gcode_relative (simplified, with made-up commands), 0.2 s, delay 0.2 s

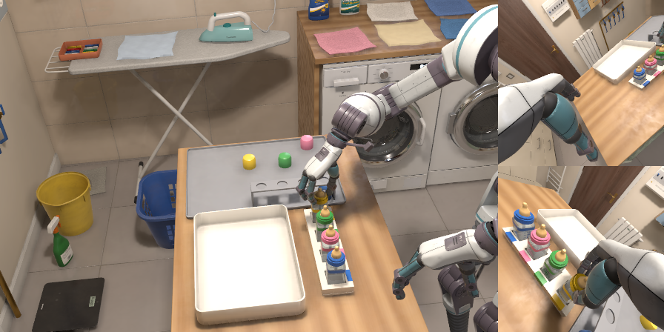R 538 -249 125, -2 -1 -100, 100 9 -2, 42, tips 21 27 153, 30 88 155, 5 89 154. L 599 353 352, 1 0 -100, -87 50 0, 119, tips 21 14 152, 30 -130 154, 6 -130 154. Base. Camera 1194 942 1268, -27 -75 -60, -92 38 -6

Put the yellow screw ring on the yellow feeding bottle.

T1 G91 G1 X-0.3 Y0.8 Z0.6 A0.0 B-0.2 C-11.6 S26.8
